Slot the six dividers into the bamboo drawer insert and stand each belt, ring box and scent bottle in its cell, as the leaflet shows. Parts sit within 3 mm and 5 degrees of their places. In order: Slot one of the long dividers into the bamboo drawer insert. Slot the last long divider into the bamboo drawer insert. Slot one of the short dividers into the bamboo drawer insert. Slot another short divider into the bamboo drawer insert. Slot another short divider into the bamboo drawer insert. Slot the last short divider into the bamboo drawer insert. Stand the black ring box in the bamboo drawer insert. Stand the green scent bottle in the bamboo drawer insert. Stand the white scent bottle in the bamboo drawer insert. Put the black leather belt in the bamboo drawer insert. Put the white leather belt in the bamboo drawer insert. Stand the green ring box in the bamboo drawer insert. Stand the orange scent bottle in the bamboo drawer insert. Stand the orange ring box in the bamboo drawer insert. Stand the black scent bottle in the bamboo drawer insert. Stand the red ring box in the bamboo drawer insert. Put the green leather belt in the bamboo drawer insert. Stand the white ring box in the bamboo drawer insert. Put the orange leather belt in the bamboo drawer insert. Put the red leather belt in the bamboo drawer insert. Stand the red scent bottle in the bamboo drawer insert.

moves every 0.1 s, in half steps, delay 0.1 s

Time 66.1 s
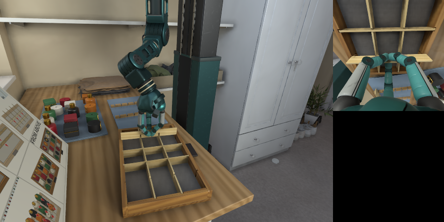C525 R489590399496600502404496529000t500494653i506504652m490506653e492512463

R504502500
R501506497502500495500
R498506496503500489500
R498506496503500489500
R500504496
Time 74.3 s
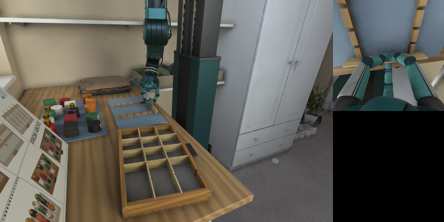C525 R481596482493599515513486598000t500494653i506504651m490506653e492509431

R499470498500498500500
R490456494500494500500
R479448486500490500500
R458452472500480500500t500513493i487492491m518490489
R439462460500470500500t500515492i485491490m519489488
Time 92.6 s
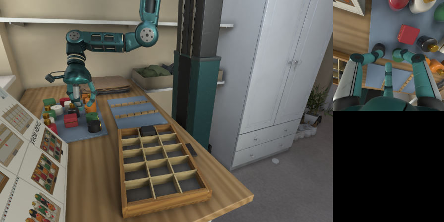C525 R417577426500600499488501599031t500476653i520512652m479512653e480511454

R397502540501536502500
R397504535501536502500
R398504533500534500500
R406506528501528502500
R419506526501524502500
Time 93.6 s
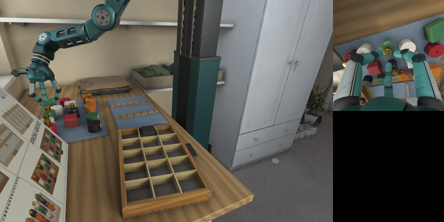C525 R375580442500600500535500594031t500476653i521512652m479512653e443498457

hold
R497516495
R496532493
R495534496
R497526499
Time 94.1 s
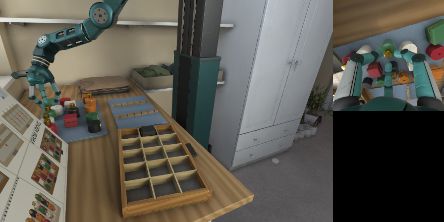C525 R375583441500600500535500594031t500476653i521512652m479512653e440496456

R500514500
R502504499
hold
Rt500503500i498499500m503498500
Rt500505500i496497500m505497500
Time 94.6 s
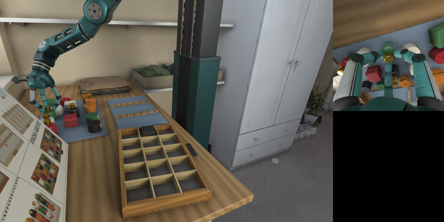C525 R374587441499600500535500594031t500476653i521512652m479512653e436493456

Rt500505500m505497500
Rt500505500i495497500m506497500
Rt500505500i495497500m506497499
Rt500505500i495497500m501499499
Rt500503498i497498498m505497497
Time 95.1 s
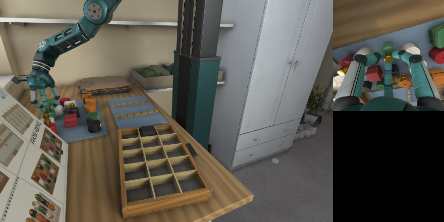C525 R374587441499600500535500594018t500483653i516509653m485509654e436493456

Rt500506496i493496495m509495495
R500498500i492495495m510494495
R500484500
R502466499
R510450497500498500500
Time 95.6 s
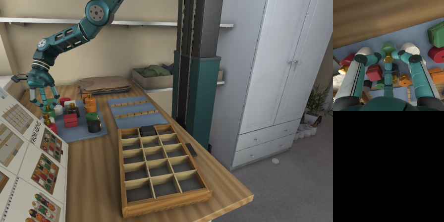C525 R374583441499600500535500594017t500483652i515509652m486508653e440496456

R520442492500492500500
R549450481500482500500
R577466470502474499500t500507497i491495495m510494495
R594482465501470497500t500508497i490494495m511493495
R597490461499470498500i489494494m512493494
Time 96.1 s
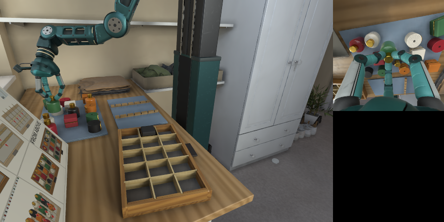C525 R386573436499600501521500598017t500483652i515508652m486508653e454504455

R600496462500472500500
R600500462500472500500
R598504463499472498500t500509496
R600504462499470498500
R600504462499470498500
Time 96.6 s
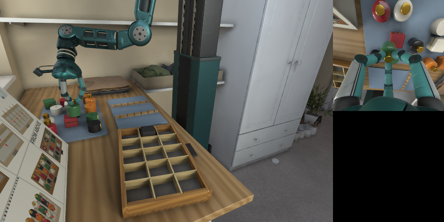C525 R415573425499600500492500600016t500483652i515508652m486508653e479511454

R598504463499470498500
R598504463499472498500
R600504462500472500500
R600504462500472500500
R599504465499474498500
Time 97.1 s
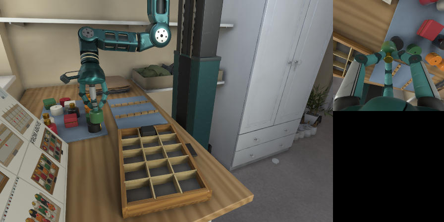C525 R439574415499600501469499595016t500483652i515508652m486508653e493512457

R597504466499478498500
R595504467499480498500
R585504469499482498500
R575504475499486498500
R555508481497490499500
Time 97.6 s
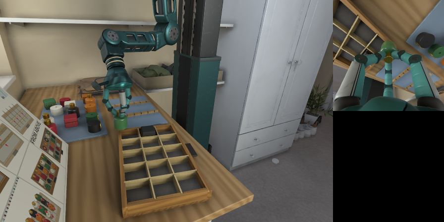C525 R465575406499600501450499587016t500483652i515508652m486508653e502510468

R536510486497494499500
R519508493
hold
R500500500499500498500
hold
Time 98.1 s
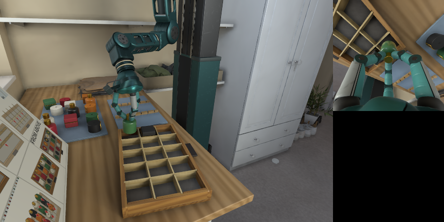C525 R470577404500600500448500585016t500483652i515508652m486508653e502510470

hold
R500514500
R500530500
R500540500
R500540500
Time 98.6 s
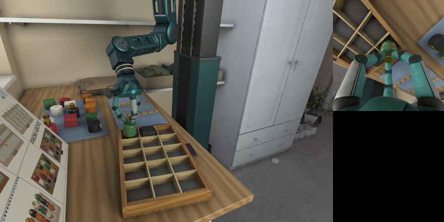C525 R470581404500600500448500585016t500483652i515508652m486508653e501510470

R500532500
R500522500
R500510500
hold
R501502502
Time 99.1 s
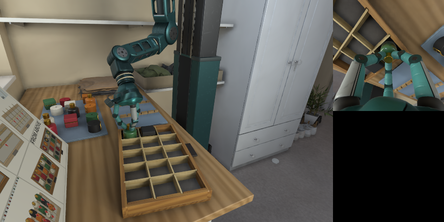C525 R470587404500600500448500585016t500484652i515508652m486508653e500510468

hold
Rt500507497i492495496m509495496
Rt500502499i497498499m503498499
Rt500499500i501500500m499500500
Rt500499500m499501500
Rt500498500i501501500m498501500
Rt500498500i502501500m498501500
Rt500497500i503502500m497501500
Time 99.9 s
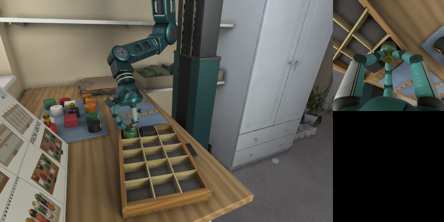C525 R470587404500600500448500585021t500481652i517510652m484509653e500510468

hold
R500500500i501500500m498501500
hold
R500496500
R500482500
R500462500t500498500i502501500m498501500
R496444500
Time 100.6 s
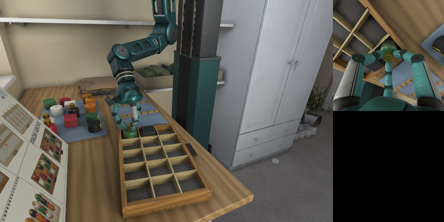C525 R470583404500600500448500585027t500478653i519511652m481511653e501510469

R484438504500504500500t500498500
R451456510500514500500
R418480515502522499500
R399496518502524499500
R395502518501522502500
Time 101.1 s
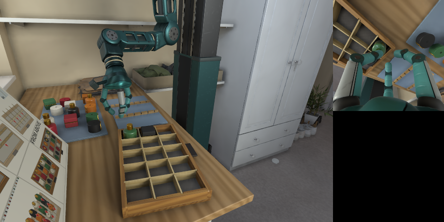C525 R458574407500600500457500590031t500476653i521512652m479512653e502511466

R395504518501520502500
R396506520501516502500
R398506521503514501500
R397504519503512501500
R397504519500512500500
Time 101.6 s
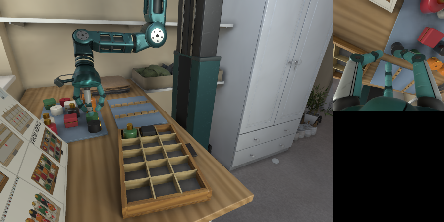C525 R428575413500600500473500596031t500476653i521512652m479512653e484512453

R397504519500514500500
R398504521501518502500
R398504521501518502500
R400504520501516502500
R402504519501516502500
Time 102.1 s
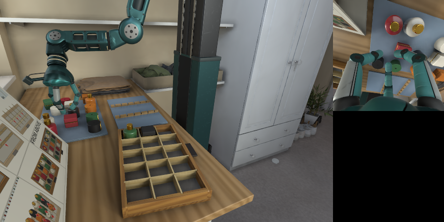C525 R401577419500600500487500599031t500476653i521512652m479512653e462507450

R412506516501514502500
R426508513500512500500
R447512511501508502500
R468514508501504502500
R484510504
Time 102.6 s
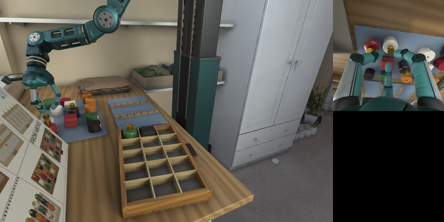C525 R384579422500600501496499600031t500476653i521512652m479512653e446500449

hold
hold
R502500499
hold
hold
R500516500
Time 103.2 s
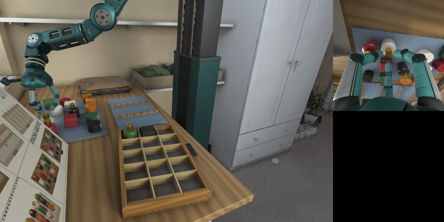C525 R383580422500600501497499600031t500476653i521512652m479512653e443498449

R500532500
R499534498
R499528498
R500516500
hold
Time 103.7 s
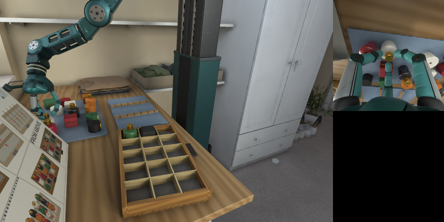C525 R383586422500600501497499600031t500476653i521512652m479512653e438494448

hold
Rt500503500i498499500m503498499
Rt500505500i496498500m505497499
Rt500505500i496498500m505497500
Rt500505500i496498500m504498500
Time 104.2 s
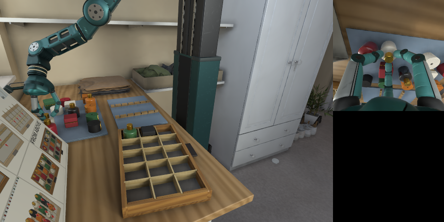C525 R383587422500600501497499600026t500479653i519511652m482511652e438494448

Rt500505500i496498500m504498500
Rt500503500i495497500m505497500
Rt500502499i498499499m502499499
Rt500505497i494496496m506497496
Rt500509496i490494494m510494494
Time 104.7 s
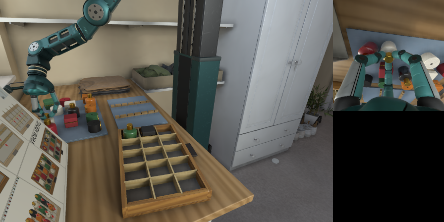C525 R383587422500600501497499600018t500483653i516509653m485508653e438494448

Rt500509496i488493494m511494494
R498496501i489494494
R500482500
R500466500
R505448502498498501500
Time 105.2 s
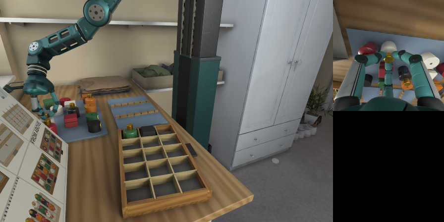C525 R383586422500600501497499600017t500484652i515509652m486508652e439495448

R514438506500496500500
R545442517500486500500
R575456522500476500500
R597474509500480500500
R602484483501490497500
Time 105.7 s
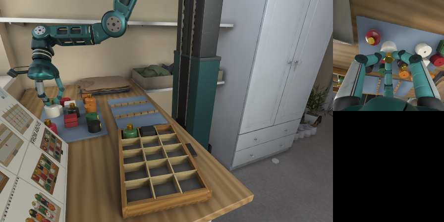C525 R392572425499600500487500599016t500484652i515509652m486508652e455504451

R602492463501500497500
R598498454500506500500
R596502450500508500500
R593502450499508498500
R593502450499508498500
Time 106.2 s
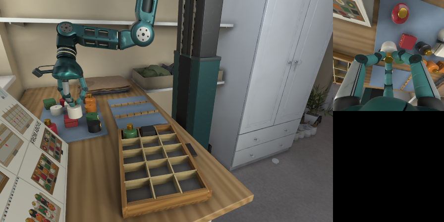C525 R418570416499600500486499599016t500484652i515509652m486508652e479511452

R596502450499508498500
R597502452499506498500
R597502452498506501500
R597502452498504501500
R596504455499504498500
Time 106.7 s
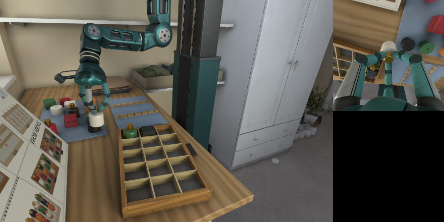C525 R445571401499600501493499600016t500484652i515509652m486508652e496512461

R596506455499504498500
R592506457
R585508460497502499500
R571512468497504499500
R548522480
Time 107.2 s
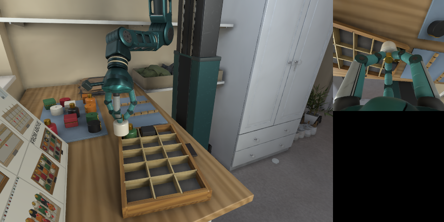C525 R467572391499600501496499600016t500484652i515509652m486508652e496511467

R526526489
R509518495
hold
R500500500
hold
